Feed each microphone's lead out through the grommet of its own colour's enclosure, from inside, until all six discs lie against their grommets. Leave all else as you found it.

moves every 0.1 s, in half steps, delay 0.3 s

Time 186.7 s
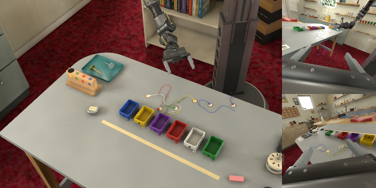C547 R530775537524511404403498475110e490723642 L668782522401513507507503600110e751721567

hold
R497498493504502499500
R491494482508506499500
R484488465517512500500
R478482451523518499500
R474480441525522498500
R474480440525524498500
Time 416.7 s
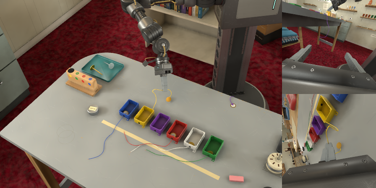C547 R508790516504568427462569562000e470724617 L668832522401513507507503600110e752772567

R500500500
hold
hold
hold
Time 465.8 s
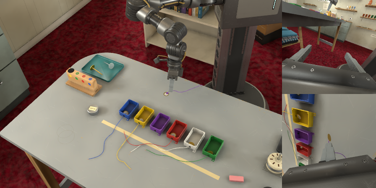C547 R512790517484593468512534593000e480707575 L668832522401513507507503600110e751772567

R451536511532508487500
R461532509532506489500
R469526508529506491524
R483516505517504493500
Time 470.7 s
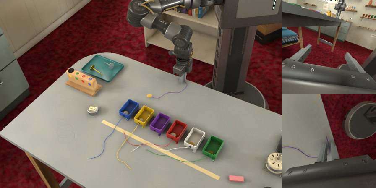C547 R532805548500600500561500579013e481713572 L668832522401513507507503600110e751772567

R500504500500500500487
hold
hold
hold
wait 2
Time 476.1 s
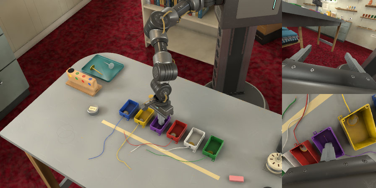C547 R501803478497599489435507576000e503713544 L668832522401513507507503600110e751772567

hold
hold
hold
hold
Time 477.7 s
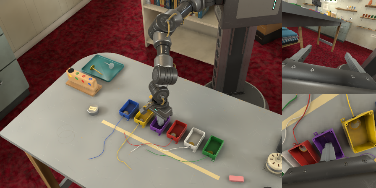C547 R500803478500600494430504571000e508714541 L668832522401513507507503600110e751772567

R497500497
hold
hold
R500500500
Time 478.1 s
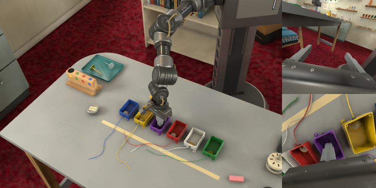C547 R500803477500600494430504572000e508714540 L668832522401513507507503600110e751772567

hold
hold
hold
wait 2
R497500499499502498500
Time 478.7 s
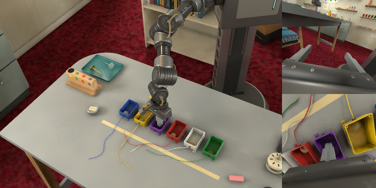C547 R499803477500600494430504572000e509714540 L668832522401513507507503600110e751772567

R497500497
R497500497
hold
hold
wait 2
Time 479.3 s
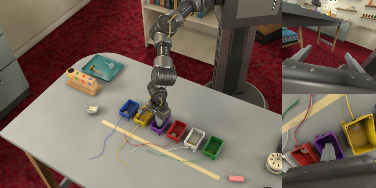C547 R499803476500600494431505572000e509715539 L668832522401513507507503600110e751772567

hold
R499498498
R498498494498498501500
R498498494
R498500494
R499500496
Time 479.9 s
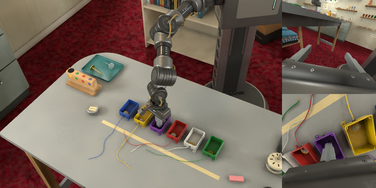C547 R499803476500600494431505572000e509715539 L668832522401513507507503600110e751772567

hold
hold
hold
hold
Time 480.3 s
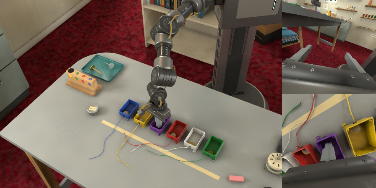C547 R498803475500600493430505572000e510715539 L668832522401513507507503600110e751772567

R496498495497502503500
R493498488495504504500
R491498484491506506500
R491498484491504506500
R492498490493502505500
R495500498496502501513
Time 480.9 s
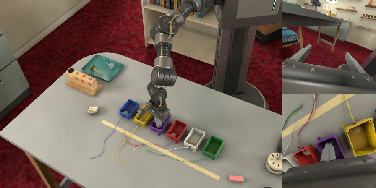C547 R498803474498600491431505572000e510715539 L668832522401513507507503600110e751772567

hold
R499500503500500500500
hold
R498496501
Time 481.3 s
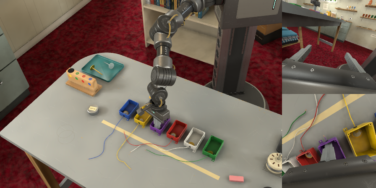C547 R496802472495599487433506574000e509715540 L668832522401513507507503600110e751772567

R499480503
R499464503
R499462503
R501470502
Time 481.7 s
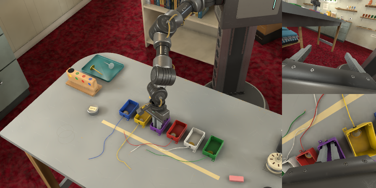C547 R496802472495599487433506574013e508715540 L668832522401513507507503600110e751772567

R500484500
R500494500
hold
hold
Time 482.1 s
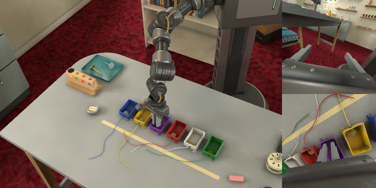C547 R496796473495599487433506574013e507711541 L668832522401513507507503600110e751772567

hold
R510490513500498500503
R517480526500496500500
R519476536499486503500
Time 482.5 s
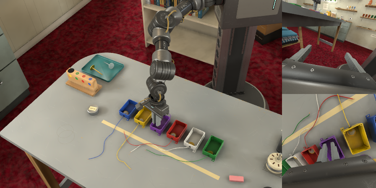C547 R496795473495599487433506574013e508710541 L668832522401513507507503600110e751772567

R516482541500472506500
R515490542501454508500
R511498543502440510500
R510502546503432512500
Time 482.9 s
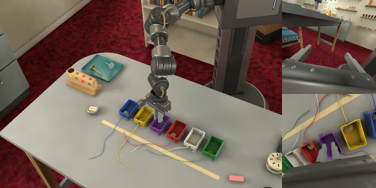C547 R498792477495599486429506571016e503707546 L668832522401513507507503600110e751772567

R511502549503426514500
R511500549502424514500e464504540
R511500549502424516500
R509500544503432514500
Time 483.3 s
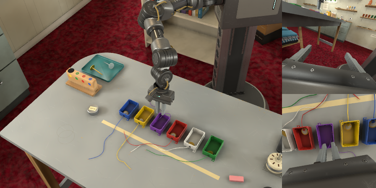C547 R501791486493599485408499538016e495704554 L668832522401513507507503600110e751772567

R508500536504442511500
R507500527504458509500
R505500517502474506500
R503500507501488502500
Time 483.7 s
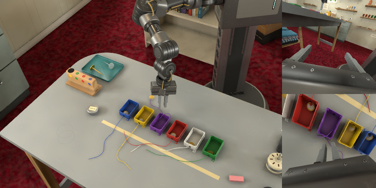C547 R503791496491598482402488486016e489704562 L668832522401513507507503600110e751772567

R501500502
R500500500
hold
hold
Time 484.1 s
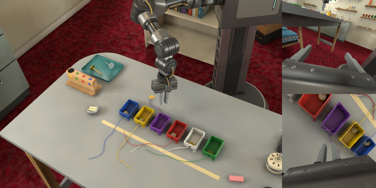C547 R504791500490598482408484465016e487704564 L668832522401513507507503600110e751772567

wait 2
R494516500511496496500
R489532500520490492500
R485548500526488490500
R486552497523488488500
R489546500516492491500e517534472
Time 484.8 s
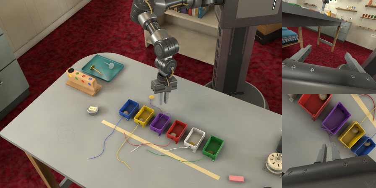C547 R504792500492598484408486463016e488705563 L668832522401513507507503600110e751772567

R496534501e507526486
R499522503e502516495
R501510502500500500484
R502504499
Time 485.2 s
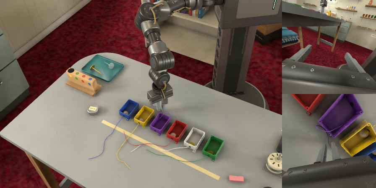C547 R501802499500600500411499455016e492709556 L668832522401513507507503600110e751772567

hold
R500500500
hold
hold
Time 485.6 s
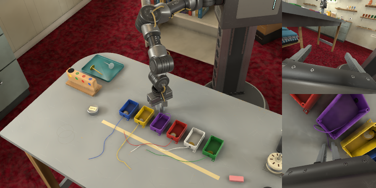C547 R501805500500600500411500455014e493711555 L668832522401513507507503600110e751772567

R503498501500502500500
R509486507500506500500
R520470513500514500500
R533466523500524500500
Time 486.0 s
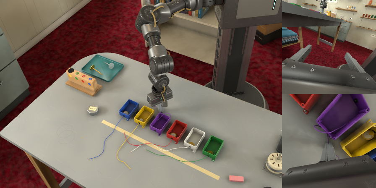C547 R501805500500600500411500455000e493711555 L668832522401513507507503600110e751772567

R543470532500534500500
R552482537500544500500
R556494538500550500500
R558502542500554500500
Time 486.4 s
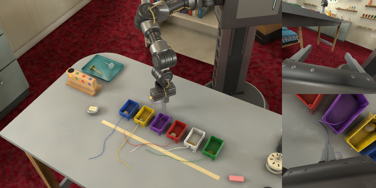C547 R506800503500600500406500467000e491710557 L668832522401513507507503600110e751772567

R558502543502556499500
R558500542502554499500
R559500541500554500500e506496493
R559502541500554500500e511484489
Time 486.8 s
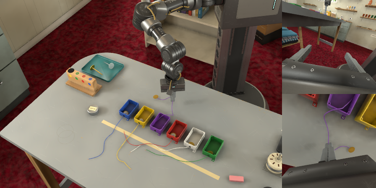C547 R518798511499600499400499502000e489710560 L668832522401513507507503600110e751772567

R558502542502552499500e514482486
R554506539502548499500e513492484
R551512536499540498500
R546518533499532498500
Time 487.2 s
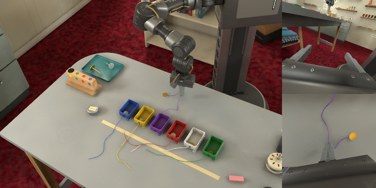C547 R530799519499600500408499540000e490709559 L668832522401513507507503600110e751772567

R540518529500528500500
R536518526502524499500
R533516523502518499522
R520510513500510500500
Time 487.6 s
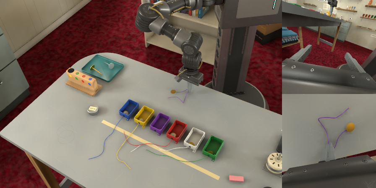C547 R540801527500600500422500563000e492709556 L668832522401513507507503600110e751772567

hold
hold
hold
hold
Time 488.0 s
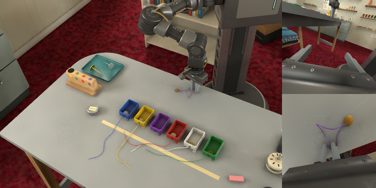C547 R546804530499600500430499571022e495711552 L668832522401513507507503600110e751772567

hold
hold
R497482499499502498500
R493466494499502498491
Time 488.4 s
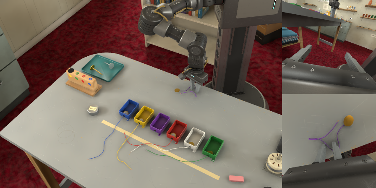C547 R546804530499600500430500571022e495711552 L668832522401513507507503600110e751772567

R484458483496500500500
R471460471491498504500
R456470455484498509500e485482521
R443480443478498511500e482488525
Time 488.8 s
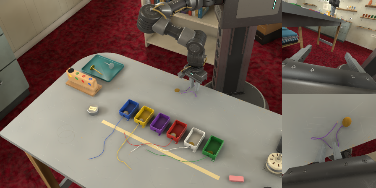C547 R545800529500600499430501572017e494709554 L668832522401513507507503600110e751772567

R435484435474498510500
R435482434474498510500
R440484438477498512500
R449486447478498511500
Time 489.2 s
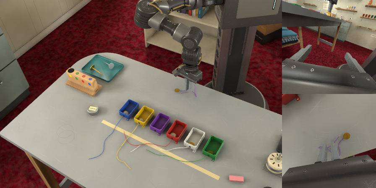C547 R535794519495599487429506570013e491706558 L668832522401513507507503600110e751772567

R464492463483498507500
R476494477489500504500
R489496489
R496498495498500501500
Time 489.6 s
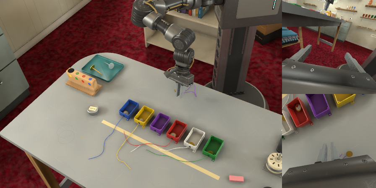C547 R523791508489595472427511568013e487707563 L668832522401513507507503600110e751772567

hold
hold
hold
hold
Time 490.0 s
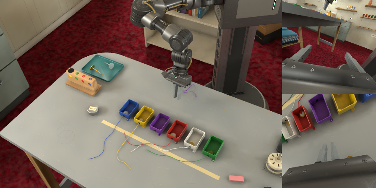C547 R521790505488594469427513567013e486708565 L668832522401513507507503600110e751772567

hold
R510498509500512496500
R519498520501526491500
R529496529500538485500
R536494537501546482500e506488493
R540494540501552480500e508482493
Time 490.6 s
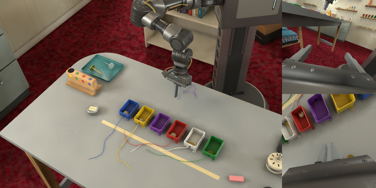C547 R522790507488594469431514571013e486708565 L668832522401513507507503600110e751772567

R540494540501554480500e514480488
R540494540503554481500e514474488
R538494541503554481500e516478487
R537494539504552483500e513484488
